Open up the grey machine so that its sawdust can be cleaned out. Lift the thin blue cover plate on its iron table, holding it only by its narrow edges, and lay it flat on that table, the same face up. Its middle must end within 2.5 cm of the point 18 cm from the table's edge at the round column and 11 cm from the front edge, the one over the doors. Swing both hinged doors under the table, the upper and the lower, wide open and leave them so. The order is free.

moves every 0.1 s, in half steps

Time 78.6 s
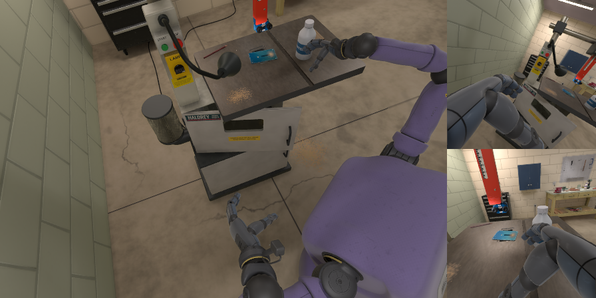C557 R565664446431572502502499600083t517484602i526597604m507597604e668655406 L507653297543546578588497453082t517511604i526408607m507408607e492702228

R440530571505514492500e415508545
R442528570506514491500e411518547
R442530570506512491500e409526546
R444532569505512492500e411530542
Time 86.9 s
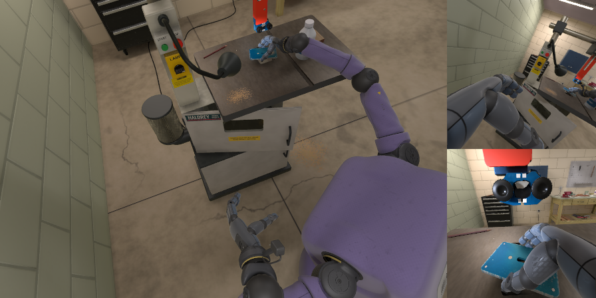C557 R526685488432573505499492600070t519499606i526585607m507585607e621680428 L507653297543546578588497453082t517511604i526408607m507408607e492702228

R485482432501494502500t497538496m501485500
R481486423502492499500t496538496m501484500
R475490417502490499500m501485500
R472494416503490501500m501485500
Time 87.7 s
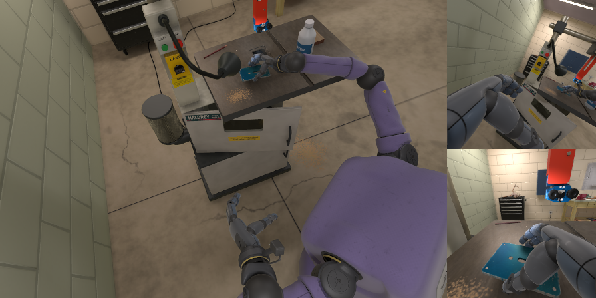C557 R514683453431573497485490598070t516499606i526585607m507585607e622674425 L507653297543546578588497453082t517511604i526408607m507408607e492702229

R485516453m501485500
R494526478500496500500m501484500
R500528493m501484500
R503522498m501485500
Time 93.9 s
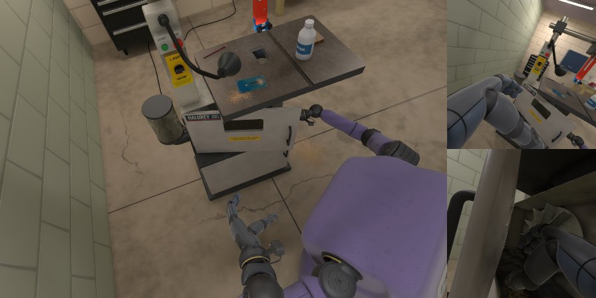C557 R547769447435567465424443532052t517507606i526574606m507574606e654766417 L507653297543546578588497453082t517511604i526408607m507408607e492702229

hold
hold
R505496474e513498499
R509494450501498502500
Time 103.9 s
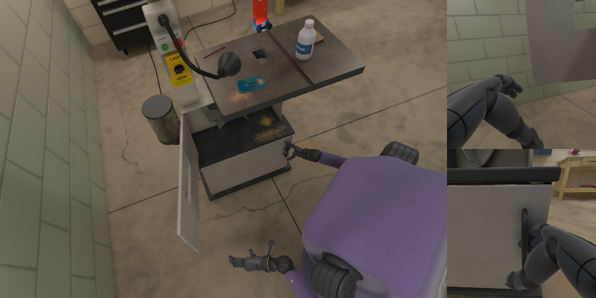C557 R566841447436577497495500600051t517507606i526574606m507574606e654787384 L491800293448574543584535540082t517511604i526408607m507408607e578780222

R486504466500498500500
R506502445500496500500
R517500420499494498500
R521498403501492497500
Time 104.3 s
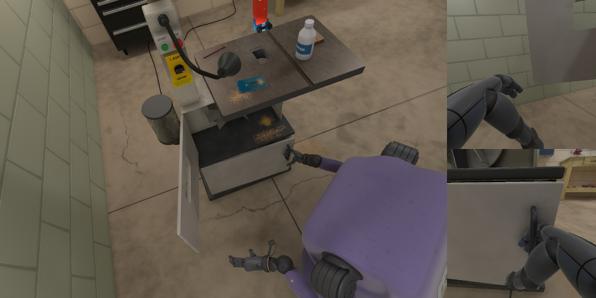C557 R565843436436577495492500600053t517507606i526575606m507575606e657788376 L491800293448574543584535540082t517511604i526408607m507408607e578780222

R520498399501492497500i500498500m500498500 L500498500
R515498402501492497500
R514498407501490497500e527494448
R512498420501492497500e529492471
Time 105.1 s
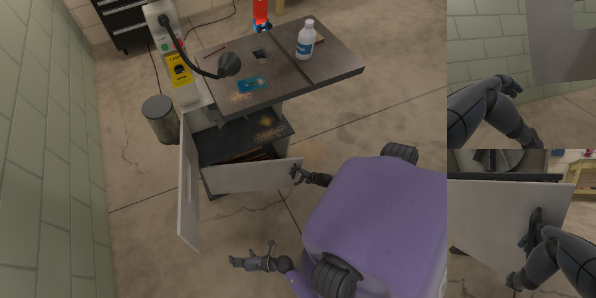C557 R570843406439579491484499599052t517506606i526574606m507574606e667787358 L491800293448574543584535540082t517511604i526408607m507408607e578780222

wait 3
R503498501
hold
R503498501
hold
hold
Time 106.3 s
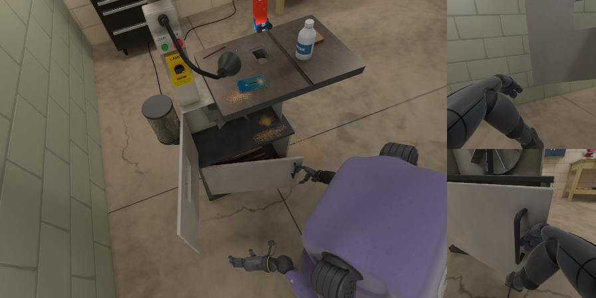C557 R577841407439579489482499598057t517506606i526579607m507579607e677783360 L491800292448574543584535541082t517511604i526408607m507408607e578779222

R592462528504490502500i500497500m500497500
R570464542508482505500 L500498500
R537468557511476507500
R507474566515470510500
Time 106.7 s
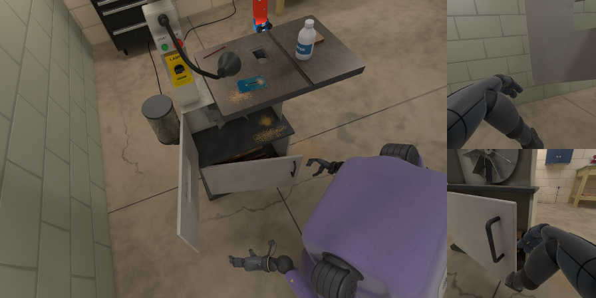C557 R595833416439578486470493595052t517506606i526574607m507574607e692771373 L491800293448574543584535540082t517511604i526408607m507408607e578780222

R495476569518468510500
R494476567517468508500
R490476565517468508500
R487478564518468510500
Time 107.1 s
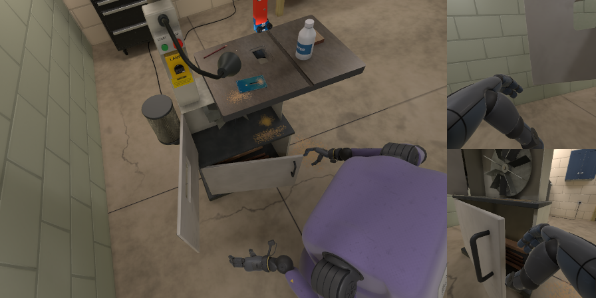C557 R593828431437576480448479583052t517506606i526574607m507574607e691764393 L491800293448574543584535540082t517511604i526408607m507408607e578780222

R480480552516468511500
R470482539516468511500 L501498497
R458486523516468511500e451510539
R448490511516470514500e442522528
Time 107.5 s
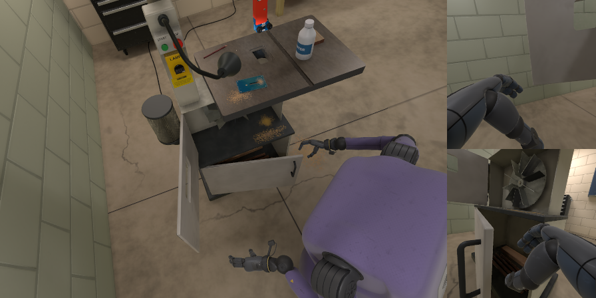C557 R588825440437573475434466567052t517506606i526574607m507574607e683763405 L491800293448574543584535540082t517511604i526408607m507408607e578780222

R436494499514470515500e434528522
R429496491514468515500
R429498483516468514500
R433496475516470514500
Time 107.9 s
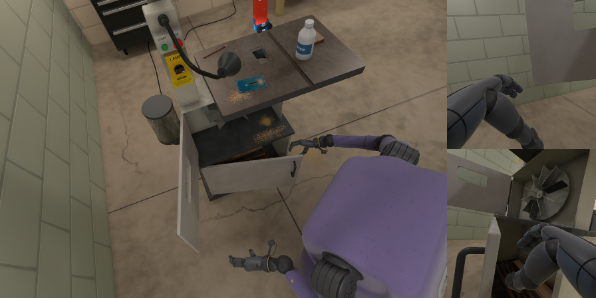C557 R572824439435569467425450543052t517506606i526574607m507574607e667768409 L491800293448574543584535540082t517511604i526408607m507408607e578779222

R457496456512478512500
R483494438509486506500
R504494430507492503500
R513494429
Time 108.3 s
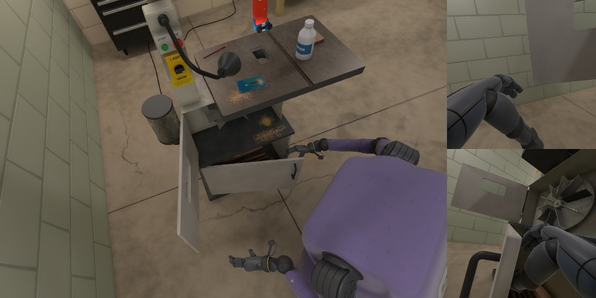C557 R566824429436568464423443529052t516506606i526574607m507574607e666771407 L491800293448574543584535540082t517511604i526408607m507408607e578779222

R517496431502498499500
R513496429504494500500
R498496424509484499500
R483496419513476499500
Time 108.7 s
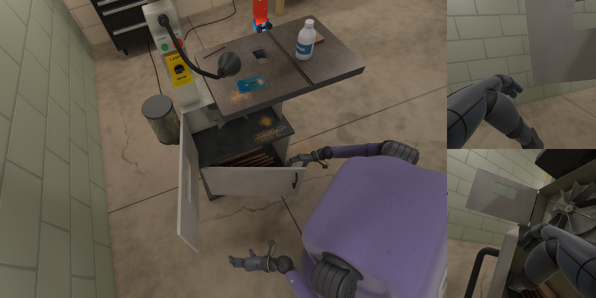C557 R569824411439570463421443522052t516506606i526574607m507574607e672771403 L491800292448574543584535541082t517511604i526408607m507408607e578779222

R472494416516470500500
R464494414516466500500
R455494415518468499500
R450494413516470500500
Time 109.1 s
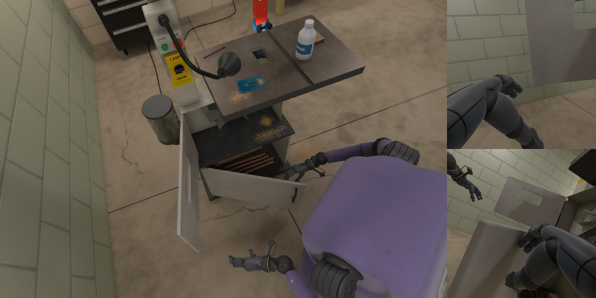C557 R561824392449576459418442495052t517506606i526574607m507574607e665771408 L491800293448574543584535540082t517511604i526408607m507408607e578779222

R448494410511480498500
R447496408
R445494409496504498500
R442494411493510497500
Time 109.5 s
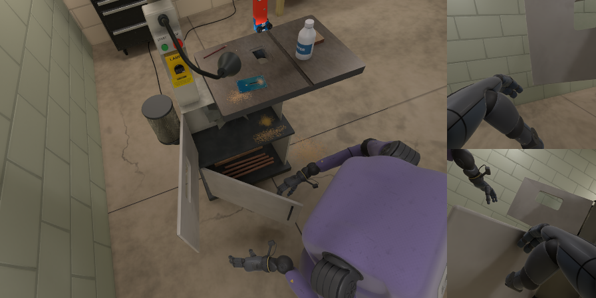C557 R549824373453578458418444488051t517506606i526573607m507573607e653774408 L491800292448574543584535541082t517511604i526408607m507408607e578779222

R437494416491512496500
R434494418490514495500i500501500
R432496422491512494500
R429496429491508494500
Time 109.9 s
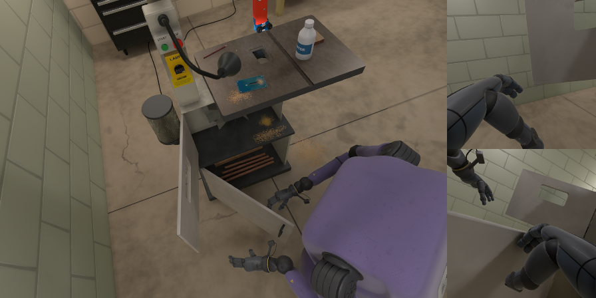C557 R534824355452577457415447499051t517506606i526573607m507573607e638779402 L491800292448574543584535541082t517511604i526408607m507408607e578779222

R425496434490506492500e405502474
R423494439492506491500
R422492445495506491500
R419492448495506491500
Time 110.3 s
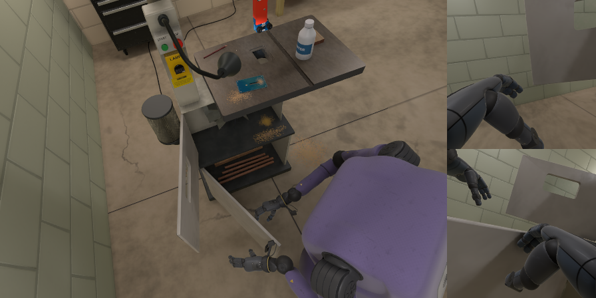C557 R517823341455577454412453507052t517506606i526574607m507574607e617779396 L491800292448574543584535541082t517511604i526408607m507408607e578779222

R417490457497506490500
R417490464498504489500
R420490472497504488500
R423488477497504488500
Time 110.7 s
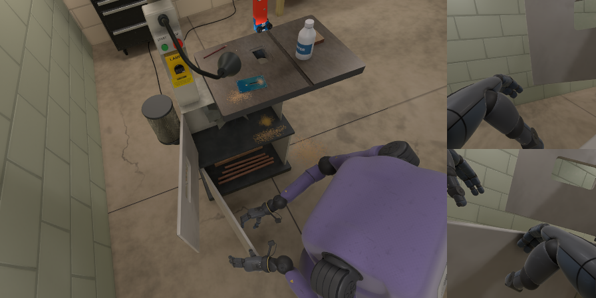C557 R501822333459578453409459511052t517506606i526574607m507574607e597772386 L491800292448574543584535541082t517511604i526408607m507408607e578779222

R431488483499504491500
R443490488500504493500
R470494493
R492494498
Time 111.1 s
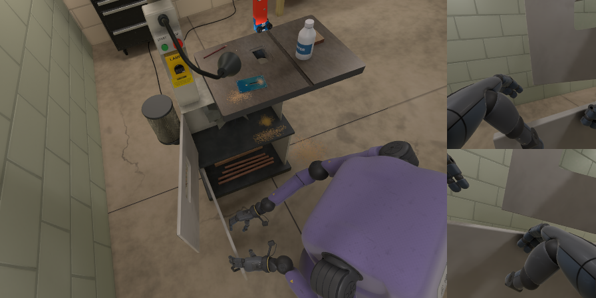C557 R486821330463581453407466514052t517506606i526574607m507574607e585765377 L491800292448574543584535541082t517511604i526408607m507408607e578779222

hold
hold
R503496501
hold
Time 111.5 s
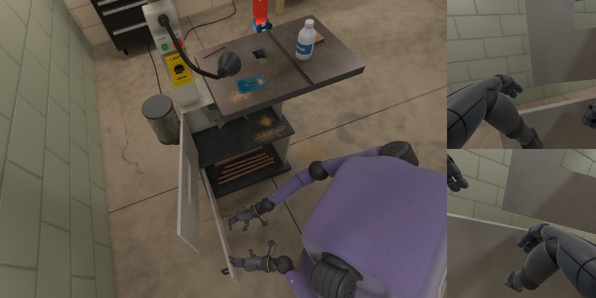C557 R486821330463581454407466514052t517506606i526574607m507574607e585765377 L491800292448574543584535541082t517511604i526408607m507408607e578779222

hold
R503494501
hold
R503496501
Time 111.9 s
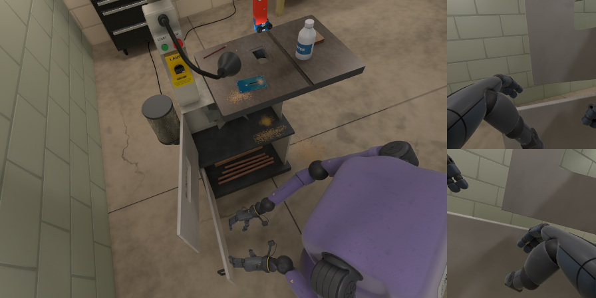C557 R486821330463581454407466514052t517506606i526574607m507574607e585765377 L491800292448574543584535541082t517511604i526408607m507408607e578779222

hold
hold
R528496518t500488500i500512500m500512500 L508514509495494499500
R556498538t500482499i500518500m500518500 L515536521492488498500e510522543
R575500555e556512588 L523560523493492500500e495516526
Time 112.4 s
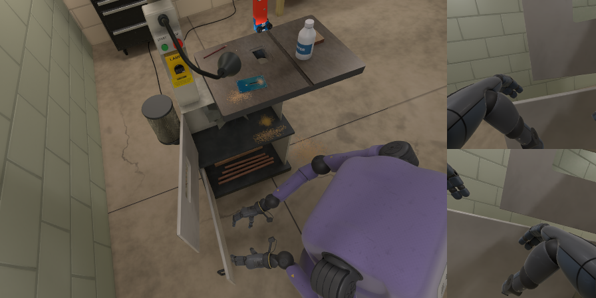C557 R494821336463581454407465514076t517494605i526586607m507586607e590767385 L493806295447576537583536543082t517511604i526408607m507408607e580782226

R585498559 L525580515e494506509
R590496563 L512582500504508502500e496498498
R591498562 L490572487508514502500e489496486
R590498563 L458542477507512500500
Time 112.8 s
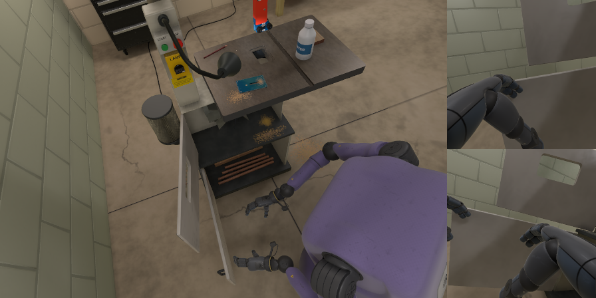C557 R514821349463581454407465514083t517489604i526591607m507591607e606768404 L493823294449575542585536539082t517511604i526408607m507408607e579781225

R587498562 L429514475504508500500
R574496553 L413498476500506500500
R559498539497500499500 L406496473500508500500
R534498521 L405496474500510500500e414490482
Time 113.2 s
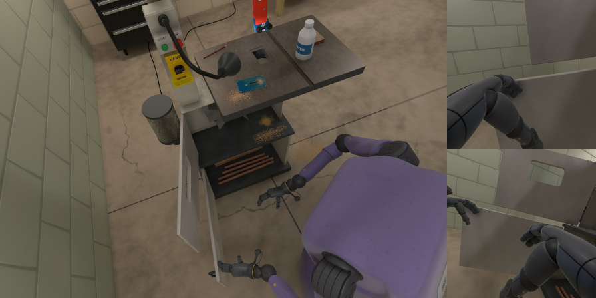C557 R528820360463580453407466514083t517489604i526591607m507591607e623768414 L474823289451574547587536535082t517511604i526408607m507408607e565781222

L412496479500510500500e416488485
L427496484500508500500
L446496488
L474496495500502500500
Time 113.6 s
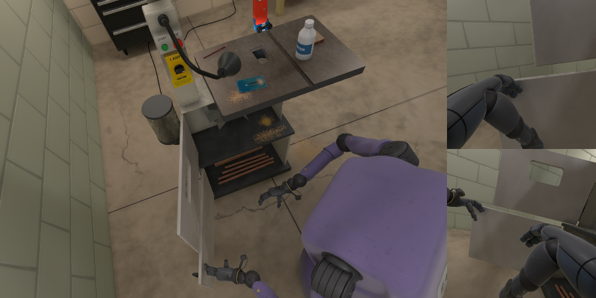C557 R529820360463580453407466514083t517489604i526591607m507592607e625768414 L459823286454574549588535530082t517511604i526408607m507408607e551779219

L492496498
hold
hold
L503498501
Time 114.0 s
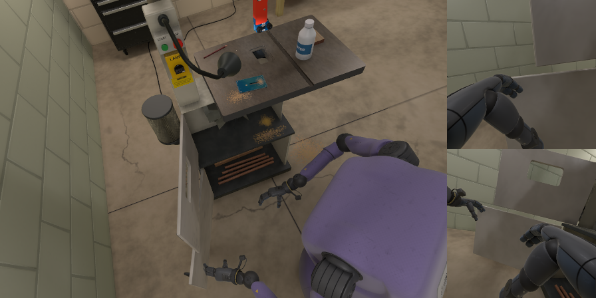C557 R529820360463580453407466514083t517489604i526591607m507591607e625768414 L458823286454574549589535530082t517511604i526408607m507408607e550779219

hold
R500498500
hold
R500498500
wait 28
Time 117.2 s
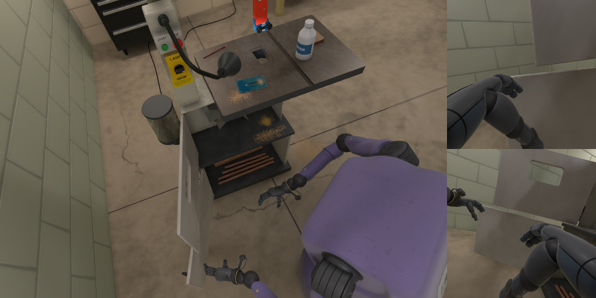C557 R529821360463580453407466514083t517489604i526591607m507591607e625768414 L459823286454574549589535530082t517511604i526408607m507408607e550779219

L525490494
L551480488
L573474481e547482466
L585472479e558476460
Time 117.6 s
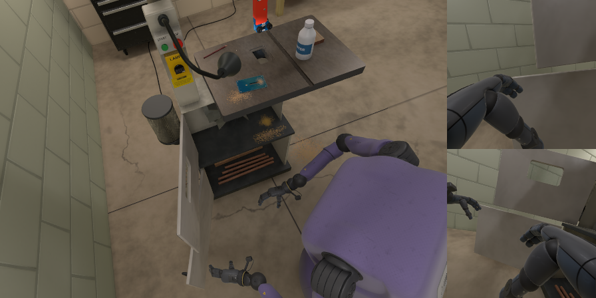C557 R529821360463580453407466514083t517489604i526591607m507591607e625768414 L466821284454574549589535530082t517511604i526408607m507408607e557777214

L589470477
L585470479
L573474481
L556480485e542478484
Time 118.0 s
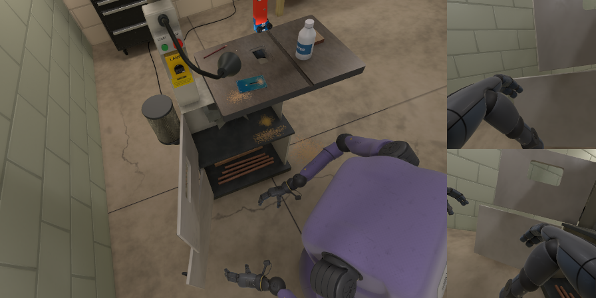C557 R529821360463580453407466514083t517489604i526592607m507592607e625768414 L485815280454574549589535530082t517511604i526408607m507408607e573771208

L530488491
hold
hold
hold
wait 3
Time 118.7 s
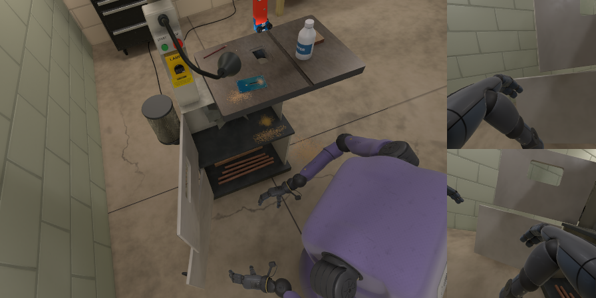C557 R529821360463580453407466514083t517489604i526592607m507591607e625768414 L490813278454574549589535530082t517511604i526408607m507408607e575769206

hold
L502496499498500501500
hold
hold
hold
